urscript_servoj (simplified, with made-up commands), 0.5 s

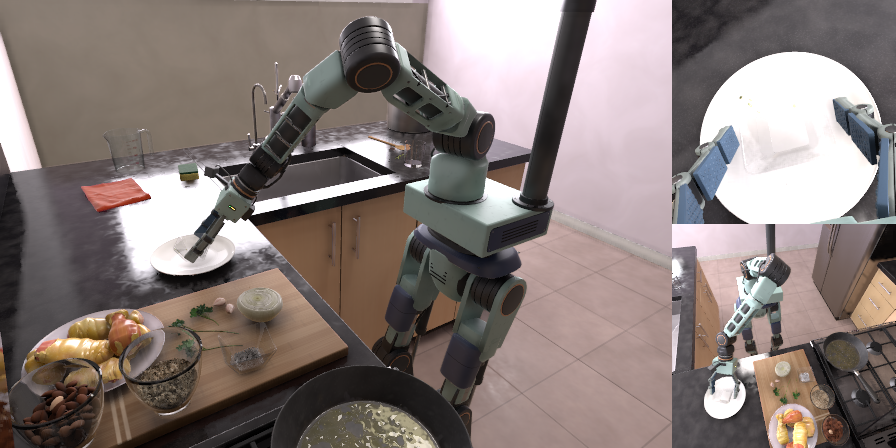R joints -15 56 -52 114 131 35 76, 595 -271 44, 60 -29 -75, -43 -90 0, 104. Torso joints 441. Camera 780 692 562, -46 -77 -45, -86 51 1
servoj([-0.2653, 0.9831, -0.8993, 1.9930, 2.2793, 0.6105, 1.3326])
rq_move(63)
set_torso([0.441])

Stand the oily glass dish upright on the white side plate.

servoj([-0.3326, 0.8243, -0.9569, 2.1198, 2.2038, 0.5801, 1.3134])
